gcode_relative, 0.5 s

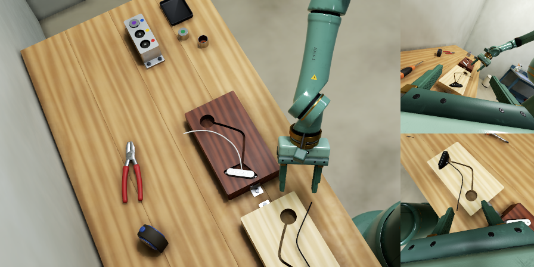R 349 -197 966, 33 47 -82, 89 -45 11, 64. L 376 190 1087, 24 -97 -7, -94 -25 24, 110. Camera 609 180 2171, -8 -45 -89, -91 40 -12

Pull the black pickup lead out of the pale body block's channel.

T1 G91 G1 X-7.3 Y-10.2 Z26.5 A0.1 B-0.1 C-0.1 S89.9
